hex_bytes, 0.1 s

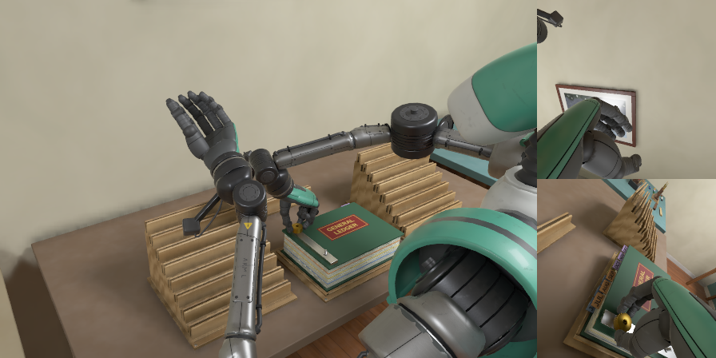R 81 639 934, 1 100 1, 86 -1 51, 22, tips 13 28 124, 25 63 126, 6 67 125, -11 43 56, -22 42 51. L -149 268 737, -63 -73 28, -4 -32 -95, 34, tips 15 -22 125, 21 -71 125, 4 -72 126, -13 -72 121, -28 -74 110. Base. Camera 738, 1 48 88, 100 -2 0

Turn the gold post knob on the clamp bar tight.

80080080081D7EB6A9C178008008008008008008008177F8800800800800800800800800800800800800A55800800800800800800800800800800800800800800800800800800
